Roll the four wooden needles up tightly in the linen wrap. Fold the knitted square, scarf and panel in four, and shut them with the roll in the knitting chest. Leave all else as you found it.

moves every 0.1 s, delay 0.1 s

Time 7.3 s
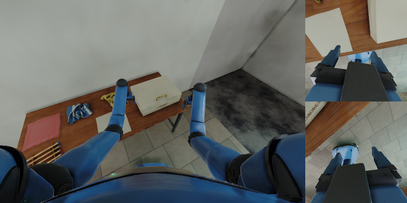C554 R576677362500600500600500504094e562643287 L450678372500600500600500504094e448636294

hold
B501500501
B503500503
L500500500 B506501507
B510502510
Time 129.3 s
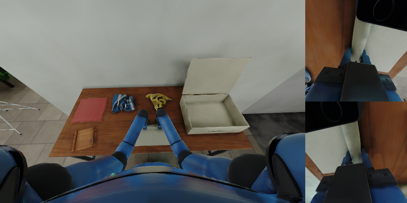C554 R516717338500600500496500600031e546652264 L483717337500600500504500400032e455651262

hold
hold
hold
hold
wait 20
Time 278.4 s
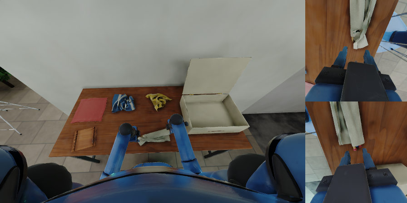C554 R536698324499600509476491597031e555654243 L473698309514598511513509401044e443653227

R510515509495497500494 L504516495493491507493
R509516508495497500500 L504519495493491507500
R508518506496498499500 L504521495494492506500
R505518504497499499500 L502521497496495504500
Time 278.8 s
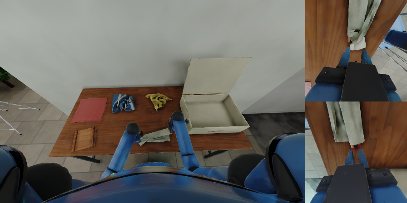C554 R541705327500600502472498596018e553654248 L475706306503600502525501403037e443654232

R502516502 L501520499
R501512500 L500516499500499501500
R500509499 L500511499
R500506499 L500508500
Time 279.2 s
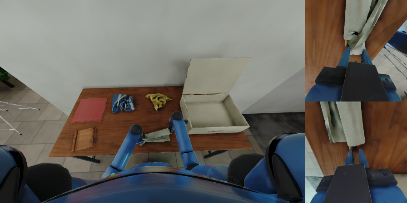C554 R542711328500600500472500596018e553654249 L475713306500600500528500404037e444654232

R500504500 L500507500
R500503501 L500506500500500499497
R500502500 L500504500500500499509
R500501500 L500503500
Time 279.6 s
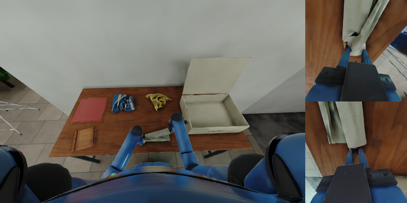C554 R542714328500600500472500596018e553654249 L475717306500600500529500404037e444654232

R500501500 L500503499
hold
hold
R500500500
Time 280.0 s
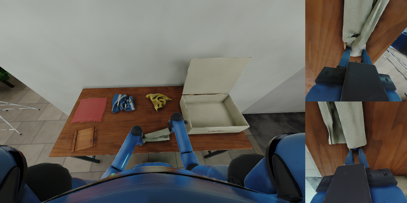C554 R542714328500600500472500596018e553654249 L475717306501600501529500404036e444654232

hold
hold
hold
hold
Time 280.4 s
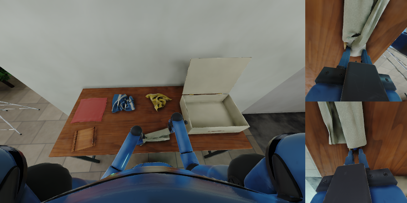C554 R542714328500600500472500596018e553654249 L475717306501600501529501404036e444654232

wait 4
L500502500
hold
hold
L500502499499500501496
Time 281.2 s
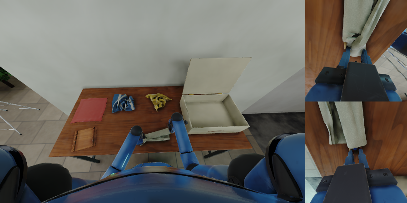C554 R542714328500600500472500596018e553654249 L475717306501600501529501404036e444654232

hold
hold
hold
L500502499499501500495
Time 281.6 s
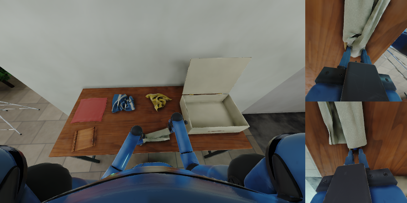C554 R542714328500600500472500596018e553654249 L475717306500600501529501404032e444654233

hold
L500502499499500500497
hold
L500503499
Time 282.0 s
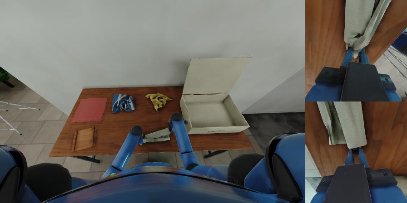C554 R542714328500600500472500596018e553654249 L475717306500600500528500404025e444654233

hold
hold
L500502499
hold
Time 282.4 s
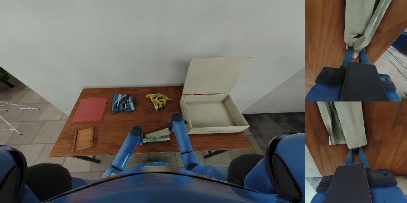C554 R542714328500600500472500596018e553654249 L475717306500600500528500404025e444654233

hold
hold
hold
L500503499
hold
L500502499
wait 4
L500503499
hold
hold
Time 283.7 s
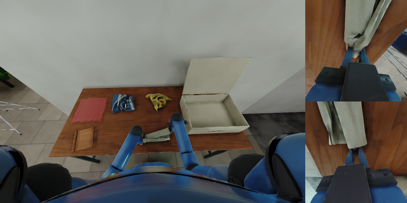C554 R542714328500600500472500596018e553654249 L475717306500600500528500404024e444654233

L500502499
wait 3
L500503499500500500500
hold
hold
L499502499
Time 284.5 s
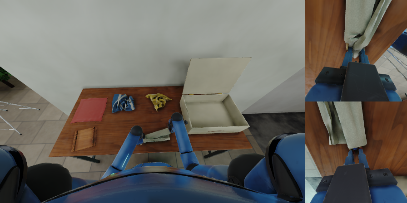C554 R542714328500600500472500596018e553654249 L475717306500600501528501404024e444654233

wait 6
L500503499
L500502499
hold
hold
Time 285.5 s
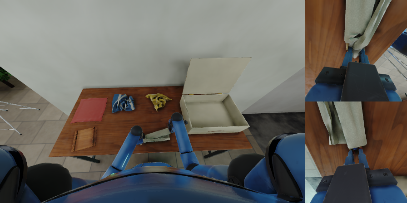C554 R542714328500600500472500596018e553654249 L475717306500600501528501404024e444654233

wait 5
L500503499
hold
L500502499
hold
hold
hold
hold
L500502499499500500495
hold
hold
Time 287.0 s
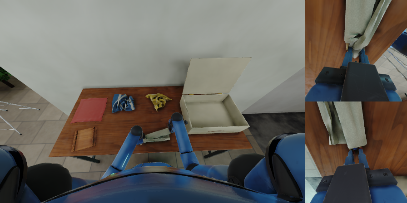C554 R542714328500600500472500596018e553654249 L475717306500600501529500404024e444654233

hold
L499502499499500500496
hold
L500503499500500501495
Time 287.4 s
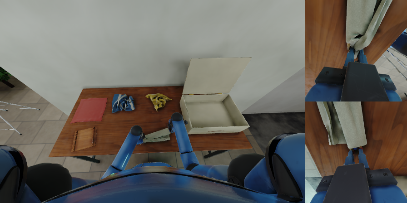C554 R542714328500600500472500596018e553654249 L475717306501600500529500404016e444654233

hold
L500502498499500500497
hold
L499503499499501500497
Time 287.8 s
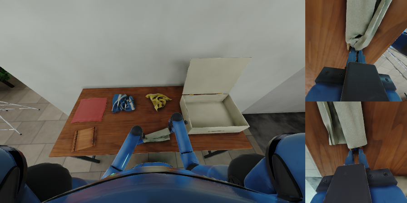C554 R542714328500600500472500596018e553654249 L475717306500600500529500404009e444654233

hold
L500502499
hold
hold
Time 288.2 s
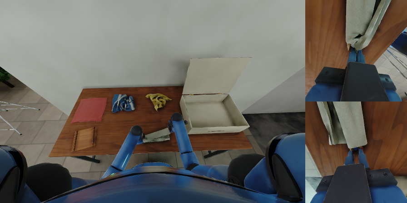C554 R542714328500600500472500596018e553654249 L475717306500600500528500404007e444654233

hold
hold
hold
hold
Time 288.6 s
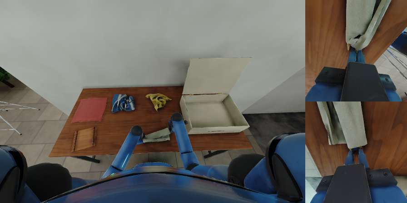C554 R542714328500600500472500596018e553654249 L475717306500600500528500404007e444654233

L499503500
hold
hold
L500502499
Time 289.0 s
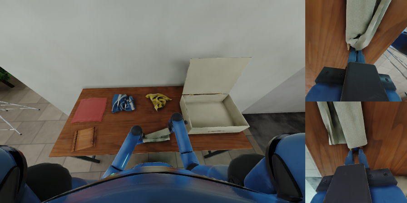C554 R542714328500600500472500596018e553654250 L475717306501600500528500404007e444654233

hold
hold
hold
L500503499
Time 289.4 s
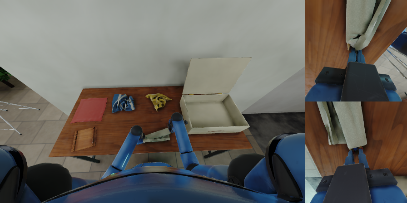C554 R542714328500600500472500596018e553654249 L475717306501600500528500404007e444654233

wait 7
L499502500
hold
L500503499
hold
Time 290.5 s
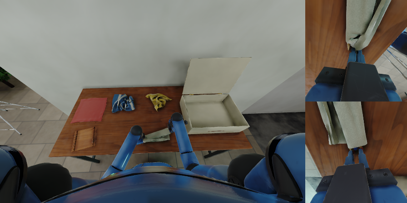C554 R542714328500600500472500596018e553654249 L475717306500600500528500404007e444654233

hold
L500502500
hold
hold
L500503499
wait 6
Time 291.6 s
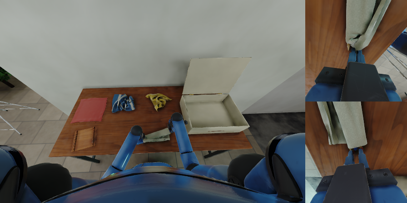C554 R542714328500600500472500596018e553654249 L475717306500600500528500404007e444654233

L499502499
hold
L500503500
hold
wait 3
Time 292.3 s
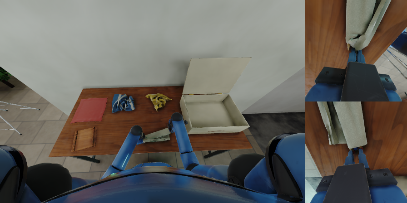C554 R542714328500600500472500596018e553654249 L475717306501600500528500404007e444654233

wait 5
L500504499
hold
L500503499
hold
hold
hold
hold
L500502500
hold
hold
hold
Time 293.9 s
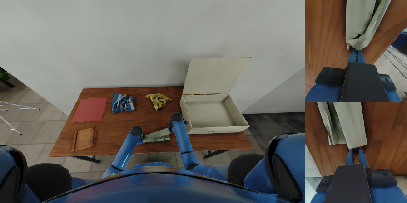C554 R542714328500600500472500596018e553654249 L475717306500600500528500404007e444654233

R500502500
R500504500
R500504500
R500504500
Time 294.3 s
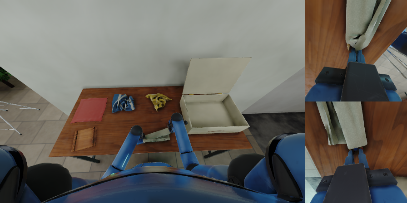C554 R542715329500600500472500596018e553654250 L475717306500600500528500404007e444654233

hold
hold
R500505499
hold
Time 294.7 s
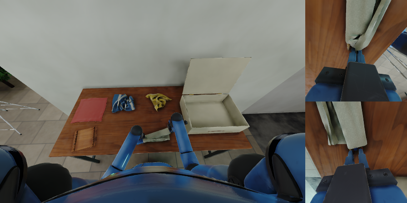C554 R542715329500600500472500596018e553654250 L475717307500600500528500404007e444654233

hold
hold
hold
hold
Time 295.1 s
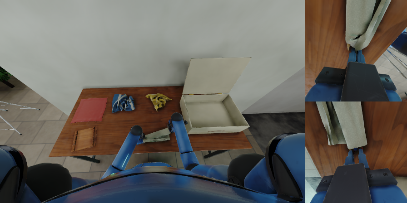C554 R542715329500600500472500596018e553654250 L475717307500600500528500404007e444654233

hold
hold
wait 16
L500500500
L500498500
